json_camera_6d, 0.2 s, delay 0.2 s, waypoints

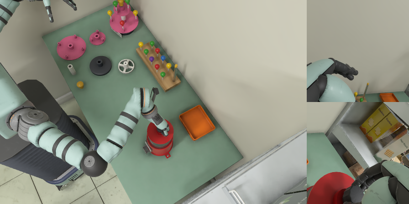R 31 109 1141, 0 39 92, 69 66 -29, 25, tips 13 21 104, 18 58 105, 3 59 104. L -342 -336 1025, 51 83 22, -81 55 -21, 81, tips 13 10 103, 18 -89 104, 3 -89 105. Camera 1335, 0 -39 -92
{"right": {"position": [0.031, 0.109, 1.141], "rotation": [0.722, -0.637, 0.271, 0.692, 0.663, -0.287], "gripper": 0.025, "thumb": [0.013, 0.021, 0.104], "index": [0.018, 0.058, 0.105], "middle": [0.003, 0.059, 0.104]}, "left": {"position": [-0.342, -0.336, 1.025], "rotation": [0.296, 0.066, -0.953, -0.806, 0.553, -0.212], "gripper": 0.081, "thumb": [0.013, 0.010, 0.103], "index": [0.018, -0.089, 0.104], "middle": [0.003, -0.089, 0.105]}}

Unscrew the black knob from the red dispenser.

{"right": {"position": [0.029, 0.111, 1.142], "rotation": [-0.079, -0.916, 0.394, 0.997, -0.072, 0.034], "gripper": 0.009, "thumb": [0.015, 0.052, 0.091], "index": [0.017, 0.038, 0.097], "middle": [0.004, 0.048, 0.101]}, "left": {"position": [-0.342, -0.335, 1.025], "rotation": [0.294, 0.067, -0.953, -0.806, 0.554, -0.210], "gripper": 0.081, "thumb": [0.013, 0.010, 0.103], "index": [0.018, -0.089, 0.104], "middle": [0.003, -0.089, 0.105]}}
